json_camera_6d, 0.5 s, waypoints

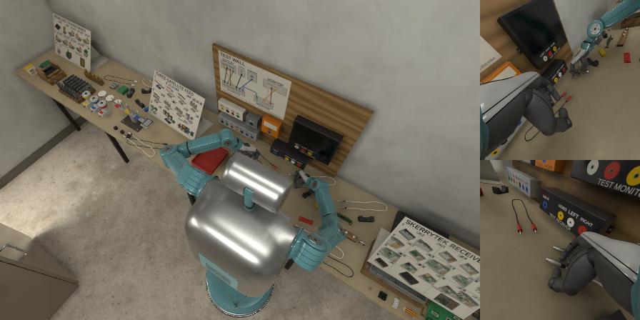R 316 128 1598, -46 44 77, 9 -84 53, 10, tips 17 29 107, 17 65 108, 6 43 74. L 58 7 1465, 10 72 69, -91 34 -22, 10, tips 17 -29 107, 18 -65 107, 6 -43 74. Base. Camera 1418, 1 -54 -84
{"right": {"position": [0.316, 0.128, 1.598], "rotation": [-0.886, -0.310, -0.345, 0.087, -0.841, 0.534], "gripper": 0.010, "thumb": [0.017, 0.029, 0.107], "index": [0.017, 0.065, 0.108], "middle": [0.006, 0.043, 0.074]}, "left": {"position": [0.058, 0.007, 1.465], "rotation": [0.395, 0.604, -0.692, -0.913, 0.341, -0.224], "gripper": 0.010, "thumb": [0.017, -0.029, 0.107], "index": [0.018, -0.065, 0.107], "middle": [0.006, -0.043, 0.074]}, "base": [0.000, 0.000, 0.000]}

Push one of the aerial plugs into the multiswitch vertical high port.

{"right": {"position": [0.316, 0.135, 1.599], "rotation": [-0.886, -0.310, -0.344, 0.087, -0.841, 0.534], "gripper": 0.010, "thumb": [0.017, 0.029, 0.106], "index": [0.017, 0.065, 0.108], "middle": [0.006, 0.043, 0.074]}, "left": {"position": [0.058, 0.007, 1.465], "rotation": [0.395, 0.604, -0.692, -0.913, 0.341, -0.224], "gripper": 0.011, "thumb": [0.017, -0.028, 0.106], "index": [0.018, -0.066, 0.108], "middle": [0.006, -0.043, 0.074]}, "base": [0.000, 0.000, 0.000]}
